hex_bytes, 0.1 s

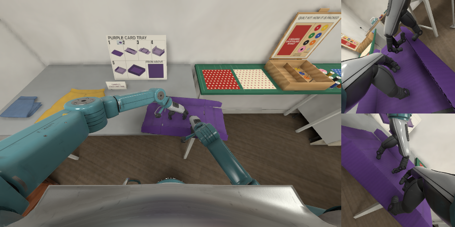R 118 576 298, 0 100 9, -2 -9 100, 25, tips 16 19 106, 16 76 107, 6 43 74. L 40 583 376, 1 100 1, -100 1 -9, 64, tips 13 -8 124, 21 -86 125, 5 -87 125. Base. Head 0 55. Camera 601, 0 82 57, 100 0 0

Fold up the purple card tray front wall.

800800800800800800BB08008008008008008008008008008008008008008008005CA8008008007F37FF8047FA80E809800800800800800
